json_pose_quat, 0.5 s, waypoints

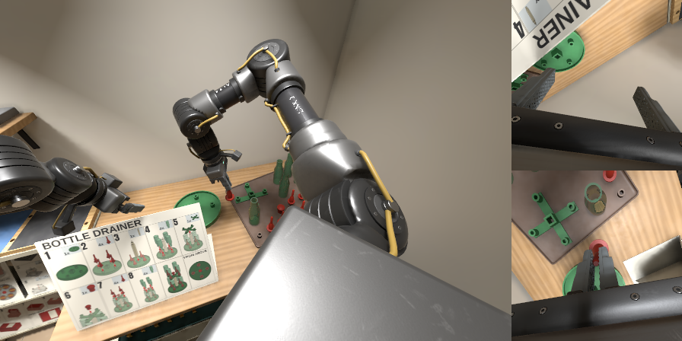R 443 -381 235, -21 -16 -96, -61 79 1, 8. L 607 -119 314, 44 -37 -82, 90 17 40, 110. Base. Head -55 41. Camera 99 -69 708, 43 -61 -66, -82 -58 0
{"right": {"position": [0.443, -0.381, 0.235], "rotation": [0.128, 0.323, -0.937, 0.039], "gripper": 0.008}, "left": {"position": [0.607, -0.119, 0.314], "rotation": [0.299, 0.644, 0.703, 0.013], "gripper": 0.110}, "base": [0.000, 0.000, 0.000], "head": [-0.958, 0.721]}

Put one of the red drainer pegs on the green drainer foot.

{"right": {"position": [0.552, -0.378, 0.175], "rotation": [0.122, 0.323, -0.938, 0.041], "gripper": 0.000}, "left": {"position": [0.606, -0.118, 0.314]}, "head": [-0.956, 0.721]}
